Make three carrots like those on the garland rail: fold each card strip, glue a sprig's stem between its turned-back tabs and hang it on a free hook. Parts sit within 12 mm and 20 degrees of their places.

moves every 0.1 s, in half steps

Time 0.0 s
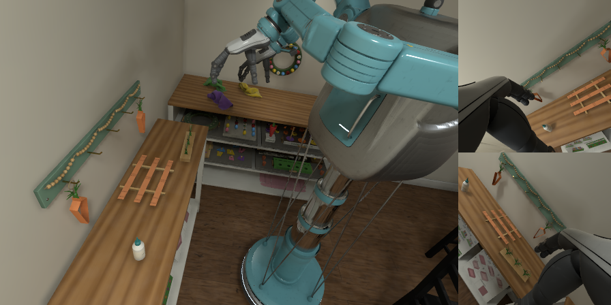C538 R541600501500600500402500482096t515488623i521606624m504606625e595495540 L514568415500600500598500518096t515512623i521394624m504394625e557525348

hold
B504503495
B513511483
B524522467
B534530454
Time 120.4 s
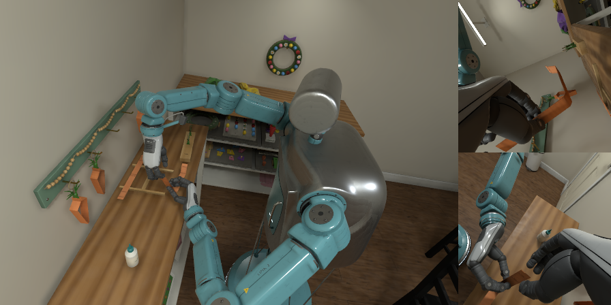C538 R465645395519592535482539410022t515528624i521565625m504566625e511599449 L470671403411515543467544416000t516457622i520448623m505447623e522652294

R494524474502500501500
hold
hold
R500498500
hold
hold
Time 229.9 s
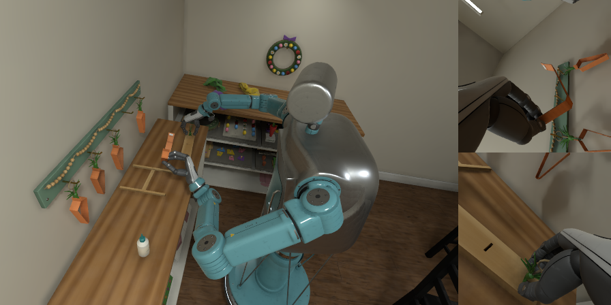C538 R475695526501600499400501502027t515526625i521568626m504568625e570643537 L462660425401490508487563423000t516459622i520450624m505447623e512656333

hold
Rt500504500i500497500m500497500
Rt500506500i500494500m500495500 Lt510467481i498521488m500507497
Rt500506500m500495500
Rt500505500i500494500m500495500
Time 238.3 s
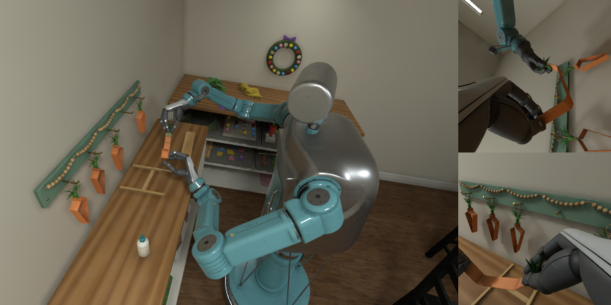C538 R459651463497579439401490493000t516539625i521552625m503556625e543649522 L462660425401490508487563423000t516458622i522449624m504447624e512656333

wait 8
Li498522487
hold
hold
hold
R485484480513498502500 L485500497493496500500
R468468458524496504500t500509497i500497499m501495497 L469500495487492501500
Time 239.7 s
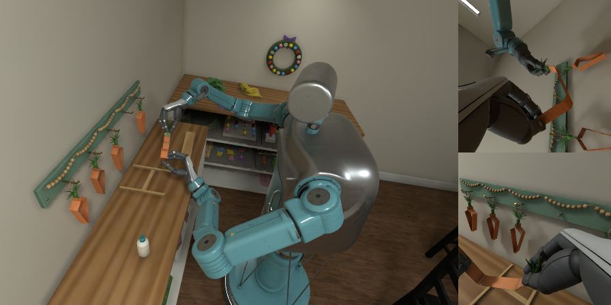C538 R457649461497583444401490491000t516539625i521552625m503556625e541649521 L460660425401490507488560421000t516458622i521449624m504447624e512655333

R454458436531494507500 L452500491482488502500
R448460427533494508500 L445502491477488501500
R448462420535494512500 L440500492474486502500
R451468412534494514500 L440500492476486503500e485476511
R456476409534494514500 L441502493476486503500e485476514
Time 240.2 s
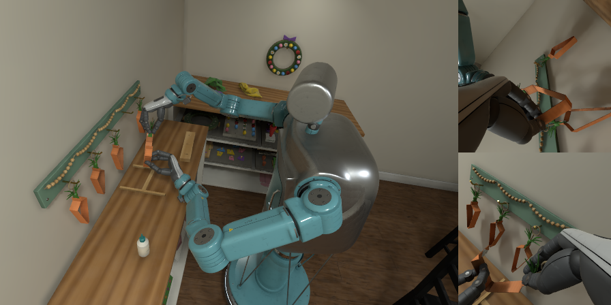C538 R444640442491595470403485482000t516539624i522552625m504556625e521637504 L445660422401487497497543410000t516458622i521449624m504447624e509651334

R463484410534496514500 L442500492477486501500e487478515
R470490421531496515500 L451500493480488501500
R480496435525498513500 L463500494484490501500
R489500463514500508500 L480500498
R498500486505500503500 L493500500
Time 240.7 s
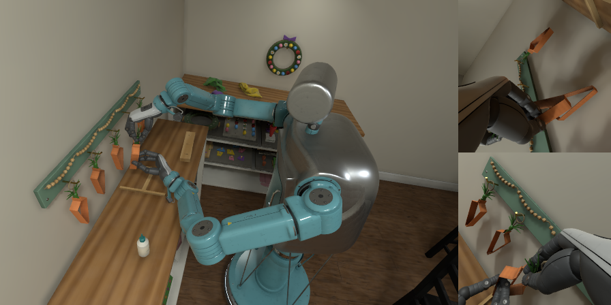C538 R438638427483598491405481476000t516539624i522552625m504556625e513628487 L436660420402485490505531405000t516458622i521449624m504447624e507647337

R500500500 L500500500498500499500
R500500500499500502500
hold
hold
R502502487500498500500
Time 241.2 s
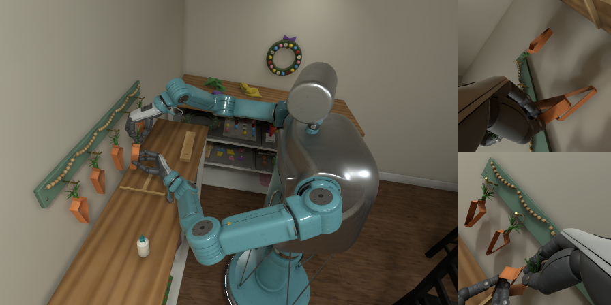C538 R438638427482598491405480476000t516539624i522552625m504556625e513628487 L436660420401486490505530405000t516458622i521449624m504447624e507647337

R504504473503498500500
R504502473509500501500
R504498483514502505500
R504498491515502506500
R503498492515502503500e495482489
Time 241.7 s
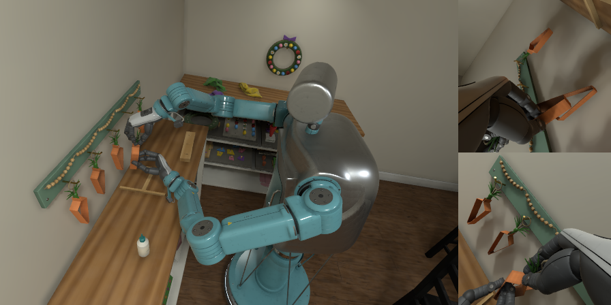C538 R439639422479598500405480474000t516539624i522552625m504556625e511627482 L436661420401486490505530405000t516458622i521449624m504447624e507647337

R501498496509502501500
hold
R500500500
Lt509470483i498523487
hold
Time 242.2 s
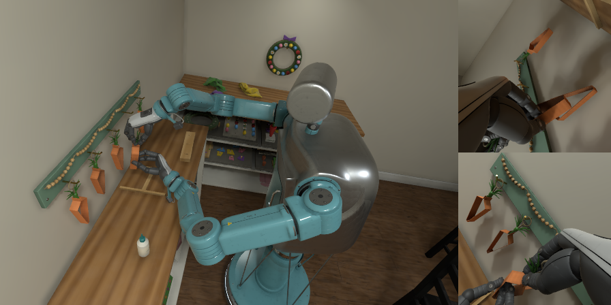C538 R439638422479598503405481475000t516539624i522552625m504556625e511625482 L436660420401486490505530405000t516458622i521449624m504447624e507647337

hold
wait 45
R499500502
R497502505490498498500
R496502509482496495500
R494504515476496493500
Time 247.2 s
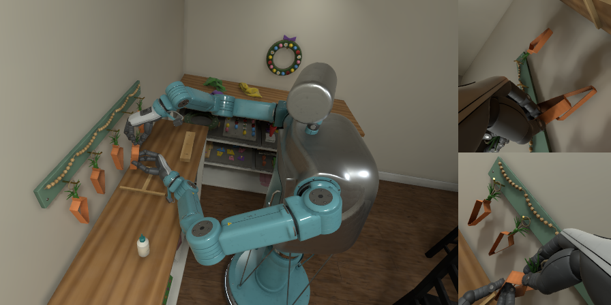C538 R438639423482598495405481475000t516539624i522552625m504556625e511626483 L436661420401486490505530405000t516458622i521449624m504447624e507647337

R494504515471496492500
R494504515470494491500
R494506515470494491500
R494506515469494493500
R494508515470494494500
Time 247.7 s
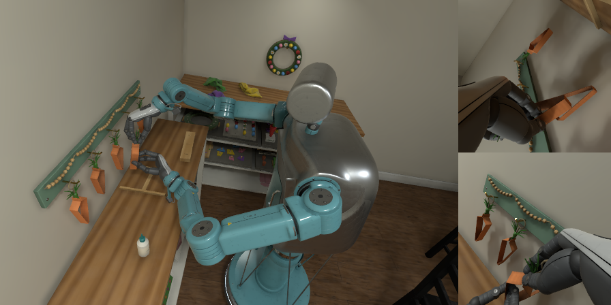C538 R437640426490594467405481475000t516539624i522552625m504556625e514633489 L436661420401486490505530405000t516458622i521449624m504447624e507647337

R494510515471496492500
R492510514471496492500
R495510511474494492500
R496508509477496494500 Lt508470483i497523486m500508496
R497504505486498495500
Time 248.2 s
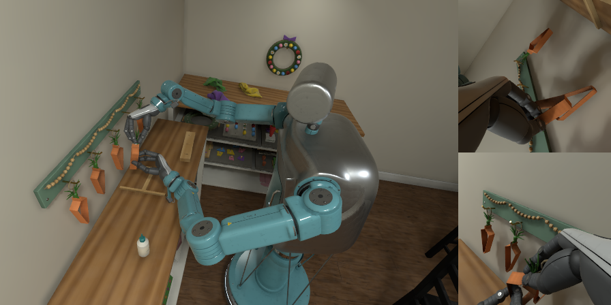C538 R436642428497585447405481476000t516539624i522552625m504556625e516639492 L436661420401486490505530405000t515458622i522449624m504447624e507647337

hold
Li497522487m501507496
hold
hold
R501502496511500505500
R502504494522500510500
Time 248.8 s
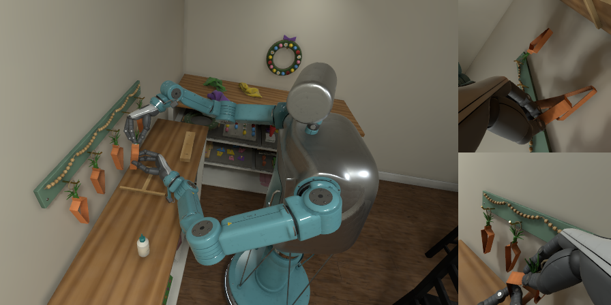C538 R436642428497586448405482475000t516539624i522552625m504556625e516639492 L436661420401486490505530405000t515458622i521449624m504446624e507647337

R502504490530500513500
R501506488531502512500
R501506488531502512500
R501508488529500511500
R501508488526502508500
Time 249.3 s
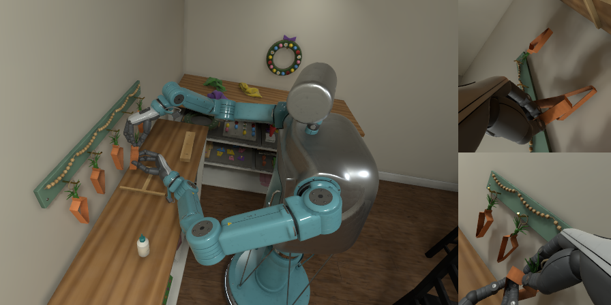C538 R436644426488595471407479471000t516539624i522552625m504556625e515635490 L436661420401486490505530405000t515458622i521449624m504446624e507647337

R502508490521504508500t500510497m500496499
R502508490520504507500
R502508490520504507500
R501508488518504505500
R501508488515504506500e495488489
